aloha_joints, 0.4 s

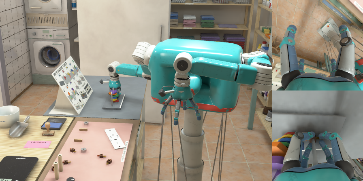R joints -55 9 81 78 -133 84 -74, -356 -609 33, -14 -5 -99, -89 44 10, 20, tips 0 -19 123, 13 0 120, 0 14 121, -20 0 123. L joints 94 29 -66 91 -83 98 -8, 418 24 330, 0 0 -100, 0 -100 0, 126, tips 0 73 123, 73 0 123, 0 -73 123, -73 0 123. Torso joints 585. Base. Camera 1638 296 902, -87 -33 -35, -35 94 0
[1.632, 0.502, -1.152, 1.595, -1.451, 1.702, -0.136, 1.00, 0.000, 0.073, 0.123, 0.073, 0.000, 0.123, 0.000, -0.073, 0.123, -0.073, 0.000, 0.123, -0.959, 0.163, 1.408, 1.358, -2.326, 1.462, -1.299, 0.16, 0.000, -0.019, 0.123, 0.013, 0.000, 0.120, 0.000, 0.014, 0.121, -0.020, 0.000, 0.123, 0.585, 0.000, 0.000, 0.000]

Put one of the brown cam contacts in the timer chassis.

[1.632, 0.502, -1.152, 1.595, -1.451, 1.702, -0.136, 1.00, 0.000, 0.073, 0.123, 0.073, 0.000, 0.123, 0.000, -0.073, 0.123, -0.073, 0.000, 0.123, -0.959, 0.163, 1.409, 1.360, -2.325, 1.462, -1.298, 0.15, 0.000, -0.019, 0.123, 0.014, 0.000, 0.120, 0.000, 0.015, 0.120, -0.021, 0.000, 0.123, 0.585, 0.000, 0.000, 0.000]
